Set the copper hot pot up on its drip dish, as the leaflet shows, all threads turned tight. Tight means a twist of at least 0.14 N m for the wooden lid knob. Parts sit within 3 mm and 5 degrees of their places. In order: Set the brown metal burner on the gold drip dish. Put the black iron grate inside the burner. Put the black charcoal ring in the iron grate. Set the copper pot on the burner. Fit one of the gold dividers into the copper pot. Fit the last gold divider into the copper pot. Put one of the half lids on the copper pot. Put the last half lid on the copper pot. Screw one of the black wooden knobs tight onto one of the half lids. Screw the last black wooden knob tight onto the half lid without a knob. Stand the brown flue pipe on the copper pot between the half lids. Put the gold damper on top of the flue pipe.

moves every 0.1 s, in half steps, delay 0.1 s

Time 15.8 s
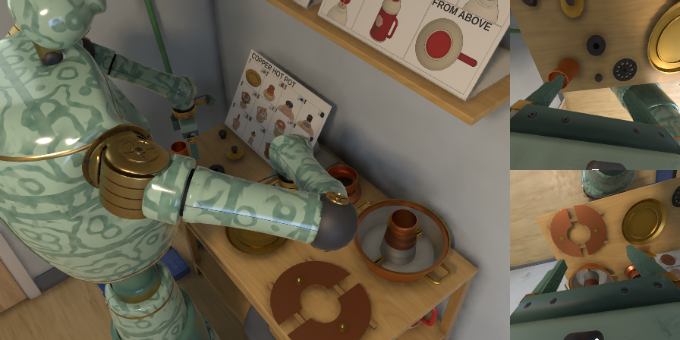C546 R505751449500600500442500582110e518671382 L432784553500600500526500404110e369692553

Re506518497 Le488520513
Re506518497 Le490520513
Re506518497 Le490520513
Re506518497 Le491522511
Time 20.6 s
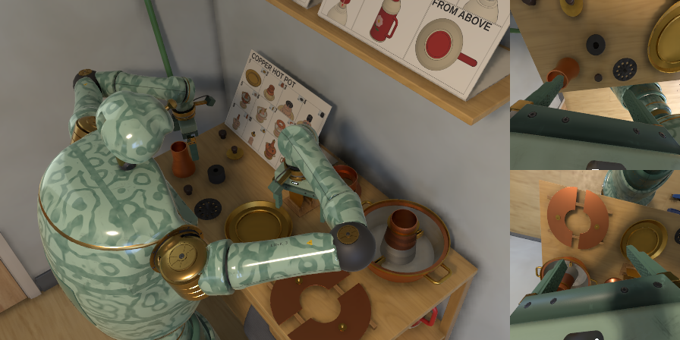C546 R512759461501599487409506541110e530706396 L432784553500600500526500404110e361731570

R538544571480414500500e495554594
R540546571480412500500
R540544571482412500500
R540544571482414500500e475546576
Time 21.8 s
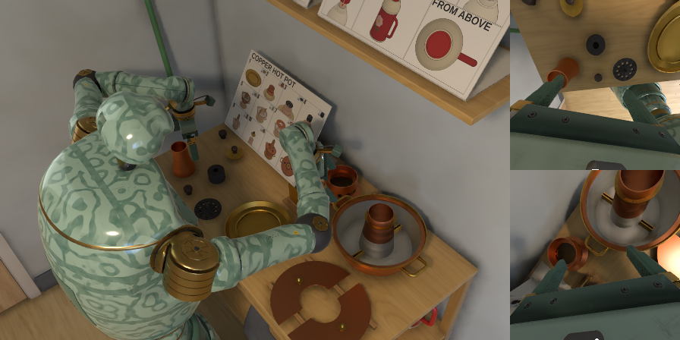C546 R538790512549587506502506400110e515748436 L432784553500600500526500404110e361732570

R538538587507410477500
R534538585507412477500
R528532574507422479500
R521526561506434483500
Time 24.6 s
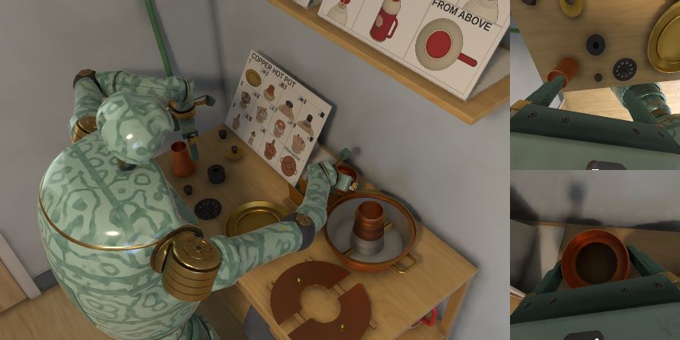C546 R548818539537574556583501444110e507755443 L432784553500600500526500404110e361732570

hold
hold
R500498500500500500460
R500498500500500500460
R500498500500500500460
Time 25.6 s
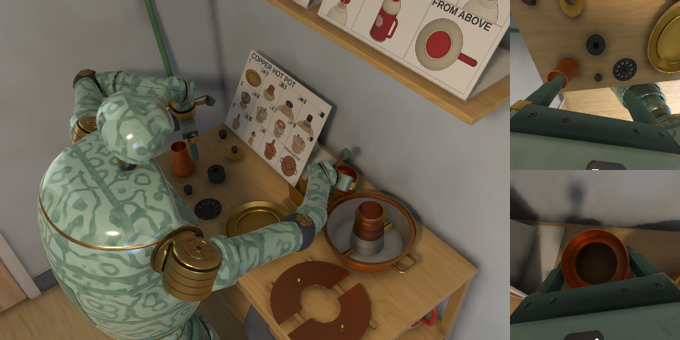C546 R548818539537574556583500444100e507755443 L432784553500600500526500404110e361732570

R500498500
hold
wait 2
R498472500
R496442498
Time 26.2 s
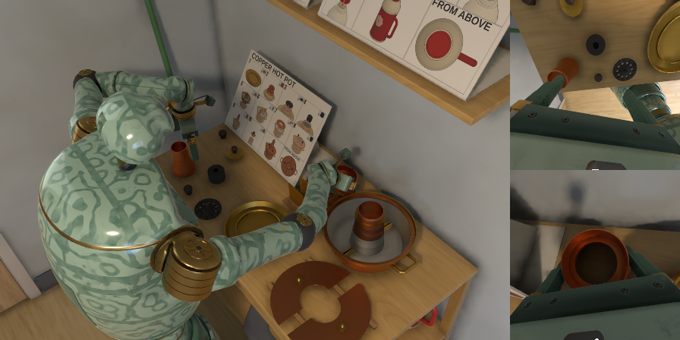C546 R548818539537574556583500444100e507755443 L432784553500600500526500404110e361732570

R487414492
R473400487
R462398479
R449408472500498500490e537468462
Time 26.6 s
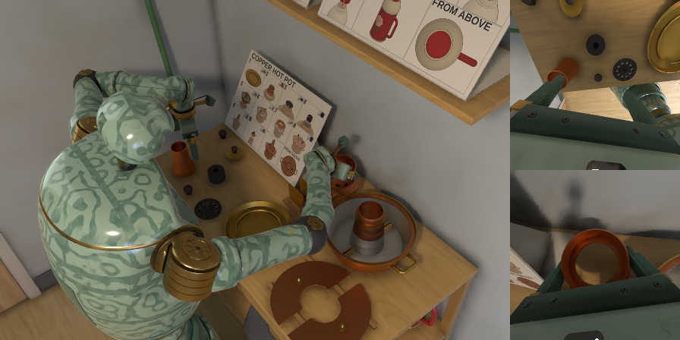C546 R545802538537574556583500444099e514751436 L432784553500600500526500404110e361732570

R430438464500498500490
R412470458500496500490
R405492453
R403500450500496500500
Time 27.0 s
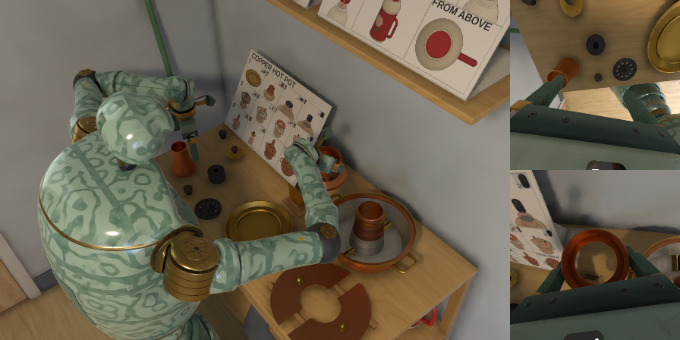C546 R531789530536574557584500446100e520748427 L432784553500600500526500404110e361732570

R403504450
R401504450500496500500
R401508450
R403512452498498500500
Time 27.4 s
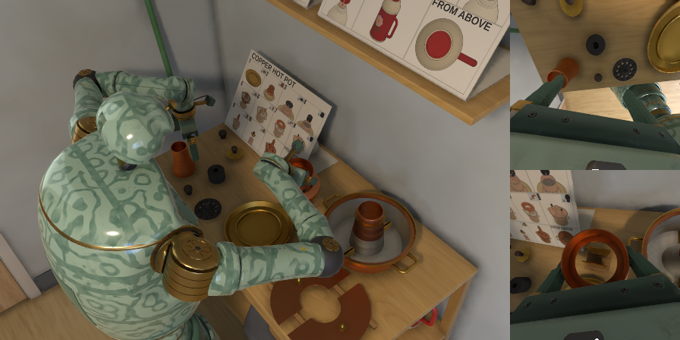C546 R510789519535574558585500448100e521752421 L432784553500600500526500404110e361732570

R409530455498496500500
R418548458
R432562464500498500500
R445566471
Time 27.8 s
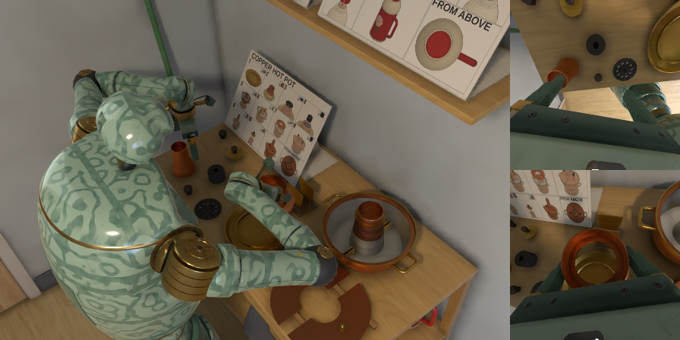C546 R490796509534574558586499450100e517760421 L432784553500600500526500404110e361732570

R458552481500498502500
R473532487
R487514492
hold
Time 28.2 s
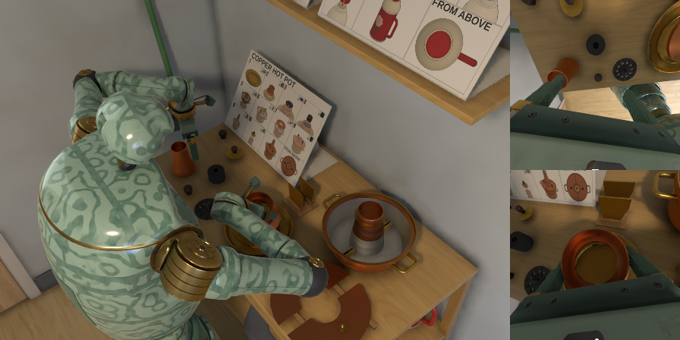C546 R481808504533574558587500451100e512768419 L432784553500600500526500404110e361732570

hold
hold
hold
R500496498496500502500
R500496498491500505500
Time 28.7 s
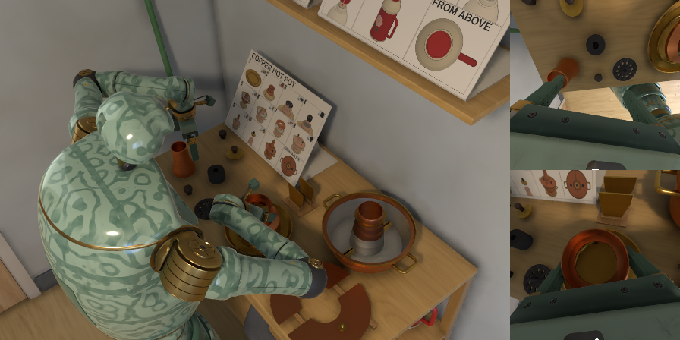C546 R481808504533575558587500451100e512768419 L432784553500600500526500404110e361732570

R500496500491500505500
R498496500494500503500
R498496498496500502500
hold
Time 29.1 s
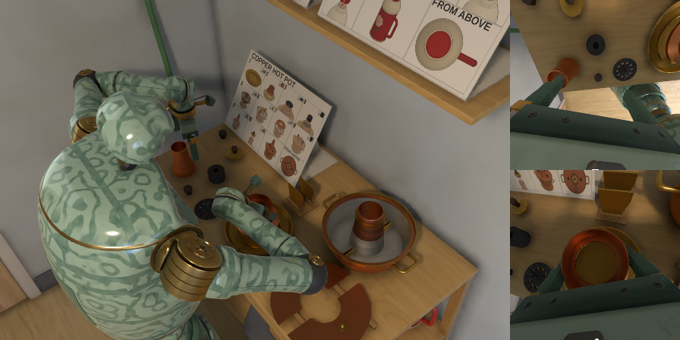C546 R481808504530579553587500451100e512767420 L432784553500600500526500404110e361732570

hold
hold
R498498500
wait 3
R500516498500500502500
R500532498
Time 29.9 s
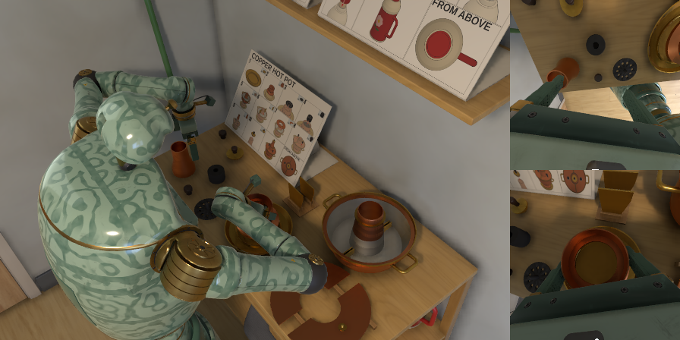C546 R481808504530579553587499451100e512767421 L432784553500600500526500404110e361732570

R498530498
R498522500
R498518500
R498516498
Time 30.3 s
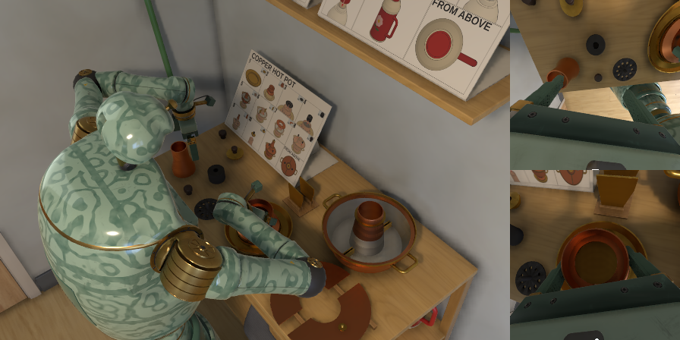C546 R481814504530580553587500451100e511768420 L432784553500600500526500404110e361732570

R500508498
hold
hold
R498502500500500502510 L500500500500500500460
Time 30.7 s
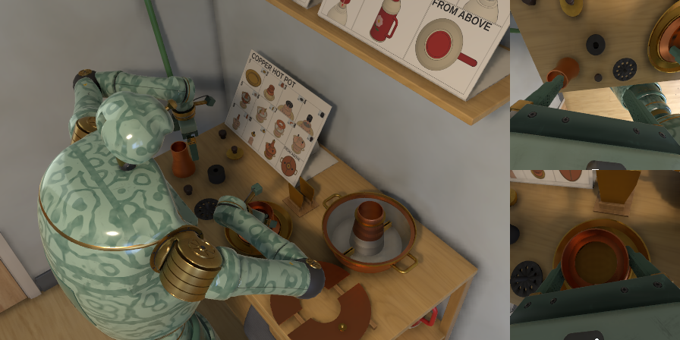C546 R481817504530580553587500451100e510769419 L432784553500600500526500404110e361732570

L498500500500500500460
L498498500500500500460
L500498500500500500470
hold
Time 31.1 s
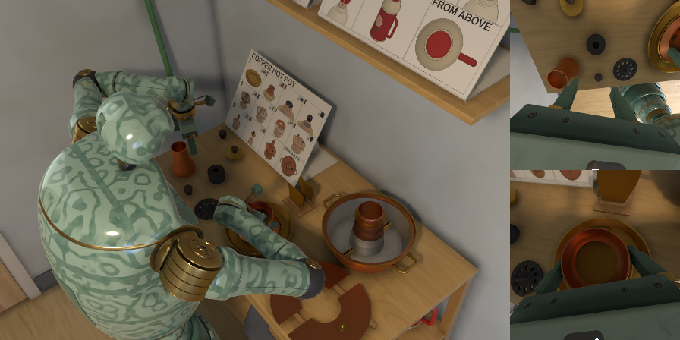C546 R481817504529580552587500451110e510769419 L431784553500600500526500404044e361732570

hold
R500486500 L501510490
R500460500 L505526472
R504436498 L511546455
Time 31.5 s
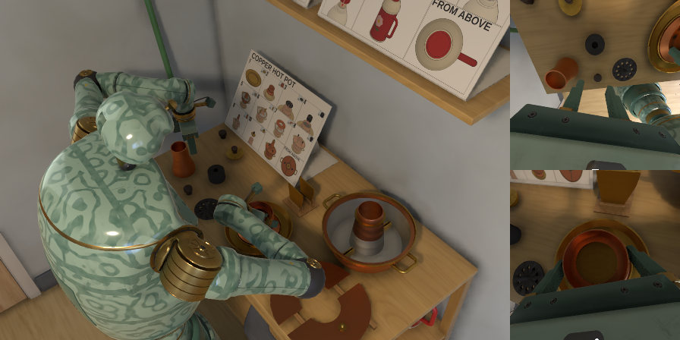C546 R481815504529580552587500451110e511769419 L432786551500600500526500404040e362732570

R511416495498502500500 L517564442
R535422490498506502500 L518574434
R569446480496514504500 L518576430500500498500
R592468472493520505500 L518572432
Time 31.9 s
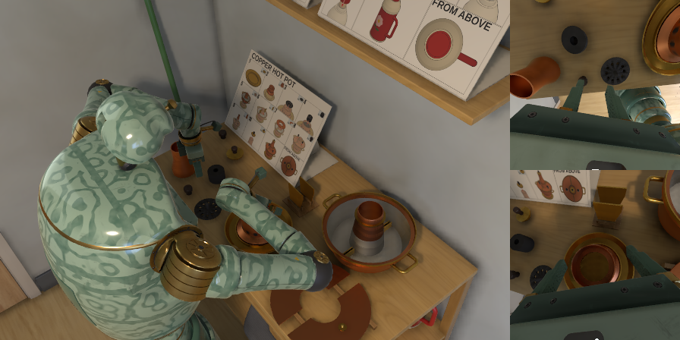C546 R486799503530581551585501448110e515763420 L435800538499600500526500404040e369741570

R598476469493520505500 L515566437
R600476469493520505500 L512550451
R600476469493522505500 L508532469
R598478469493520505500 L504516482
